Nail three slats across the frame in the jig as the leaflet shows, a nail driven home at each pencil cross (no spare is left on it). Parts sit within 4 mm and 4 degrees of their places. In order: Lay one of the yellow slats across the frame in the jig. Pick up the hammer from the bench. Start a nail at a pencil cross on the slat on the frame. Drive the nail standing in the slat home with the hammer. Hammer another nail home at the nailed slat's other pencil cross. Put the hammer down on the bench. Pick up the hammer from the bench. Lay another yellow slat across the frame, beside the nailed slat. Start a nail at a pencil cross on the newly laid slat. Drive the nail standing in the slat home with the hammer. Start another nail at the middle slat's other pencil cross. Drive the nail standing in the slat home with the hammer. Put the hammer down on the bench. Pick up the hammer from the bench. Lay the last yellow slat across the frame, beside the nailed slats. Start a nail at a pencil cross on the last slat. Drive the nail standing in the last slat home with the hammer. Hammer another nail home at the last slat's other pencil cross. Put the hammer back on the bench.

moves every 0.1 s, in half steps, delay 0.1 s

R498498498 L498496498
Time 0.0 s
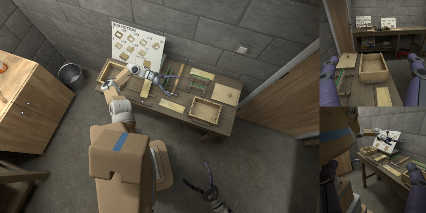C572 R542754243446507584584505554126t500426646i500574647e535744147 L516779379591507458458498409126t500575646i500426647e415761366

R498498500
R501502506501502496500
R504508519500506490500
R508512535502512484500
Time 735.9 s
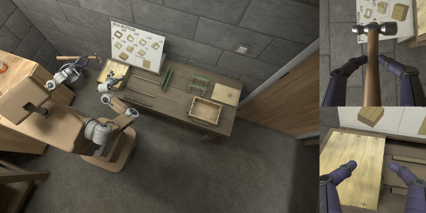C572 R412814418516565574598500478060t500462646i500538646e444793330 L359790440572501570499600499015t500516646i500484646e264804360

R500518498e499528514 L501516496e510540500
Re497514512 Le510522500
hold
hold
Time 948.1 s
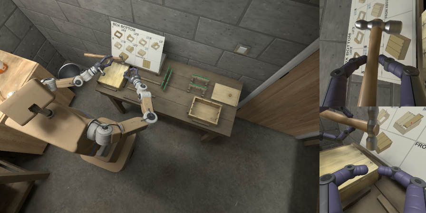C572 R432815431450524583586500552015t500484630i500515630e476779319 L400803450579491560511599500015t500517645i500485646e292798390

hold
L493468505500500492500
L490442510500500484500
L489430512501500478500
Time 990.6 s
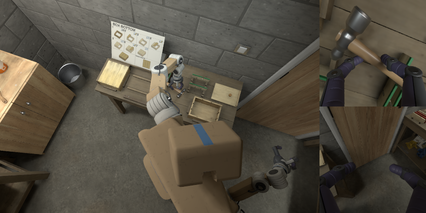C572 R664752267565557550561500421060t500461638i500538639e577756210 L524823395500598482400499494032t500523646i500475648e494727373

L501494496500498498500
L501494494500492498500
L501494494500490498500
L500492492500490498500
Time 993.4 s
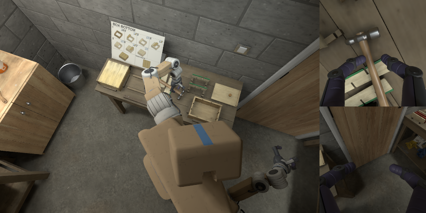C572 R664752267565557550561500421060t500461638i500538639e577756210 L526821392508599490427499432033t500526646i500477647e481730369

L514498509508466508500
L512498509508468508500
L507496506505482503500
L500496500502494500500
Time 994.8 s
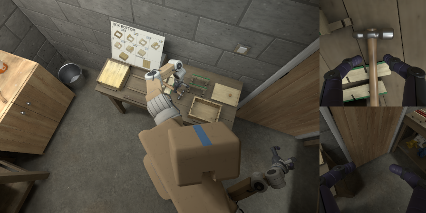C572 R664757267565557550561500421060t500461638i500538639e576760210 L529826395504600497445500416039t500528646i500472647e485736368

R499524496e506528499 L500520498e504530501
L498506498
hold
hold
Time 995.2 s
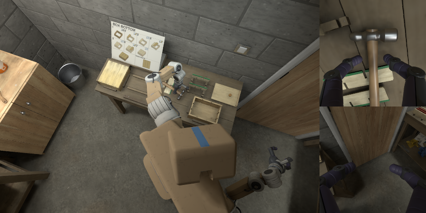C572 R664762267565557550561500421060t500461638i500538639e576766210 L529831396504600498445500416039t500528646i500472647e485743368

hold
hold
L498512498498500498500
L498526498
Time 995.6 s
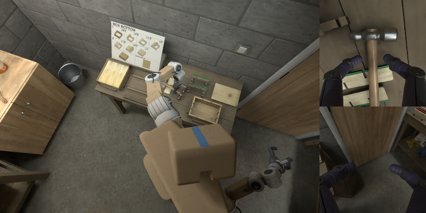C572 R664762267565557550561500421060t500461638i500538639e576766210 L529832395504600497445500416039t500528646i500472647e485743368

L498528498499502496500
L498526498497502495500
L498520498
L500512498
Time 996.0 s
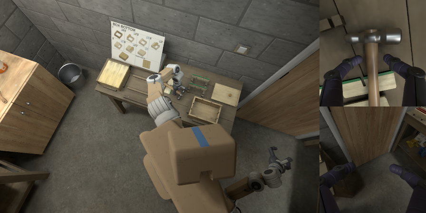C572 R664762267565557550561500421060t500461638i500538639e576766210 L528839395507600495445499417039t500528646i500472647e487744367

L498504498
hold
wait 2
Lt500494500i500506500
hold
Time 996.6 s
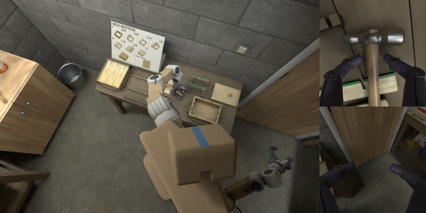C572 R664762267565557550561500421060t500461638i500538639e576766210 L529840395507600495445500417039t500528646i500472647e488745367

Lt500494500i500506500
Lt500494500i500506500
Lt500494500i500506500
Lt500494500i500506500
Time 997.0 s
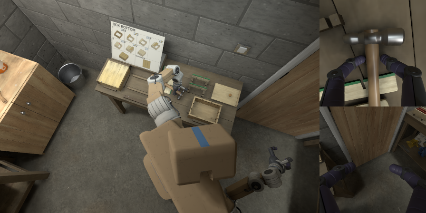C572 R664762267565557550561500421060t500461638i500538639e576766210 L529840396507600495445500417026t500521646i500479647e488745367

Lt500499499i500502499
Lt500489495i500517493
Lt500478490i500532484
Lt500471485i500541475
L499496496i500540476
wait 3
L498480498
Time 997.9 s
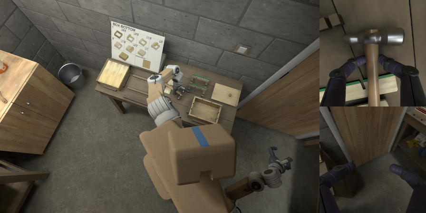C572 R664762267565557550561500421060t500461638i500538639e576766210 L528840395507600495445500417017t500516645i500482646e488745367

L499464496
L499456494
L497454485
L497456470
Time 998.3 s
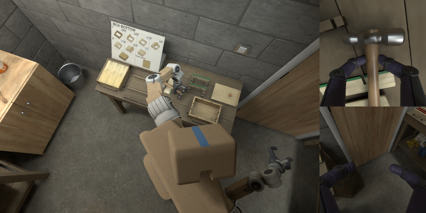C572 R664762267565557550561500421060t500461638i500538639e576766210 L529834395507600495445500417017t500516645i500482646e484743367

L493460459e469490501
L492464453e470484505
L492468453e473480508
L495480470e486488507
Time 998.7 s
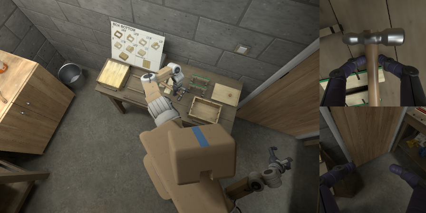C572 R664762267565557550561500421060t500461638i500538639e576766210 L528828388507600496445500417017t500516645i500482646e478741368

L497490487e499496504
L499494496e504500501
Le506500501
hold
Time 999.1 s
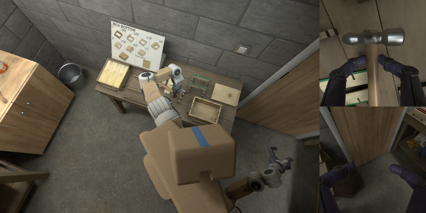C572 R664762267565557550561500421060t500461638i500538639e577766210 L527826384507600495445500417017t500516645i500482646e475740368

hold
L499490452497506495500e481488502
L497488407494514492500e464486496
L492486391494518492500e463494490
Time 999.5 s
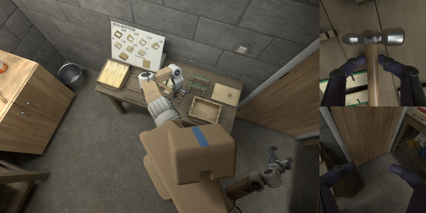C572 R664763268565557550561500421060t500461638i500538639e576766210 L527825380508599494443500418017t500516645i500482646e474739368

L492486400494520492500e470500487
L497490440495526495500e489500495
L501494480497532497500
L500496498498536500500
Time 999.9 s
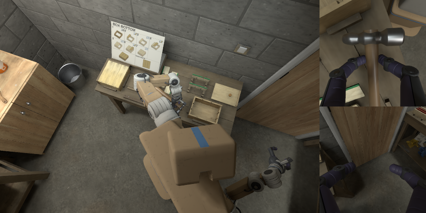C572 R664762267565557550561500421060t500461638i500538639e576766210 L526824361512599489431500428017t500516645i500482646e468738366

L500496498498538500500e519492515
L498494498500538500500e521488517
L500492498500538500500
L498494498500536500500e522492513
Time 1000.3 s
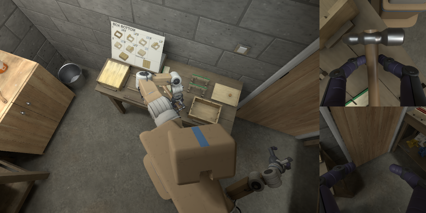C572 R664763267565557550561500421060t500461638i500538639e577766210 L526824361509598485413500450017t500516645i500482646e471737369

L500496500500536500500e523488518
L507494516500536500500e530488519
L514494530500536500500e539490519
L519496543500536500500e549488519
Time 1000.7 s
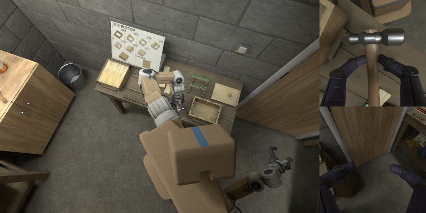C572 R664763267565557550561500421060t500461638i500538639e577766210 L527824363504598483403500475017t500516645i500482646e476735372

L522500554502536500500e556492517
L528504566502534500500e564492515
L531506571500528500500e573496511
L532510573500518500500e582500502
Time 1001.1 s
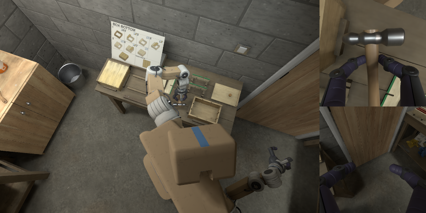C572 R664763267565557550561500421060t500461638i500538639e577766210 L532826375499598482400500502017t500516645i500482646e487733375

L529518568498512500500e597500498
L524526557e603500489
L515532534502502500500e589508477
L504536511e579516471
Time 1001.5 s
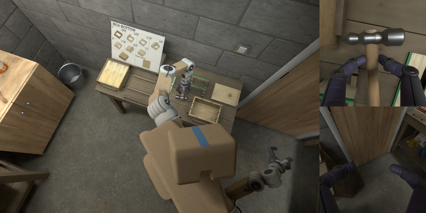C572 R664763267565557550561500421060t500461638i500538639e576766210 L538831390498598480401500512017t500516645i500482646e506733375

L497534497e576518462
L500524500504500501500e566512464
L502514502504500501500e532506479
L496506499e503504497
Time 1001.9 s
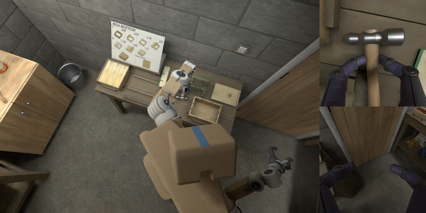C572 R664762267565557550561500421060t500461638i500538639e576766210 L539839392498598480401500513017t500516645i500482646e522736368

L492502492e496502499
R498496498 Le500500500
hold
hold
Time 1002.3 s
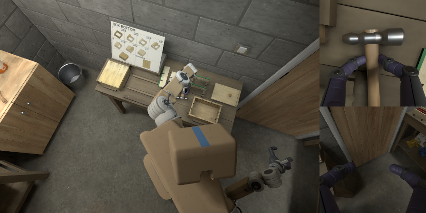C572 R664762267565557550561500421060t500461638i500538639e576766210 L539841392498598481401500513017t500516645i500482646e522736367

hold
hold
L497494495
hold
L497494495
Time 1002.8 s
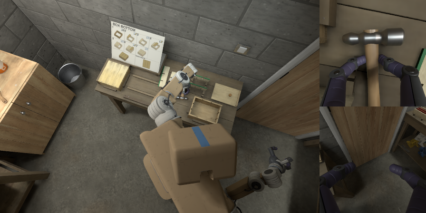C572 R664762267565557550561500421060t500461638i500538639e576766210 L539841392497598481401500513017t500516645i500482646e522737367

L499496494
hold
L497492495
L497492495
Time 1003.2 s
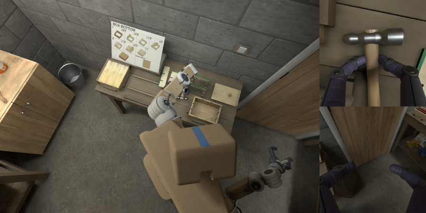C572 R664762267565557550561500421060t500461638i500538639e576766210 L539841392497598481401500513017t500516645i500482646e523737366

hold
hold
hold
hold
L497494493t500478490i500534482
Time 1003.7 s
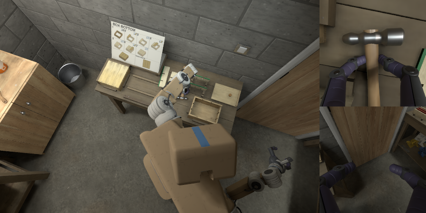C572 R664762267565557550561500421060t500461638i500538639e577766210 L539841392497598481401500513017t500516645i500482646e523737366

Lt500491497i500514495
Lt500501500i500499500
L497494495t500503500i500497500
Lt500505500i500496500
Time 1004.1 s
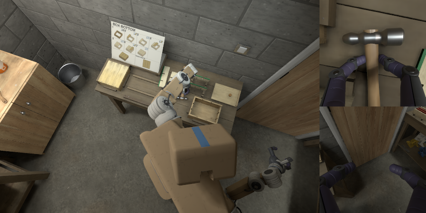C572 R664762267565557550561500421060t500461638i500538639e577766210 L539841392497598481401500513020t500518646i500481647e522737367

Lt500511500i500491500
hold
Lt500506500i500494500
Li500498500
